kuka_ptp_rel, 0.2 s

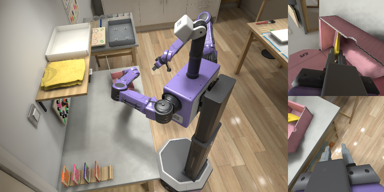R joints 143 47 19 135 -116 -51 112, 481 -242 123, 57 -1 -82, -3 -100 0, 34. L joints 89 10 67 78 -122 -62 -4, 657 -29 78, 73 -11 -67, -58 41 -70, 11. Torso joints 747. Base. Camera -260 745 1150, 45 -50 -74, -78 -62 -6

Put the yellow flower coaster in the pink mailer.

R: PTP_REL {A1 0.86, A2 0.06, A3 -0.26, A4 0.06, A5 0.85, A6 0.28, A7 -0.82}
L: PTP_REL {A1 -0.48, A2 -0.94, A3 -0.11, A4 -1.62, A5 0.02, A6 0.64, A7 -0.54}
L: GRIP(0.0)
SET_torso({t1 -3.7})
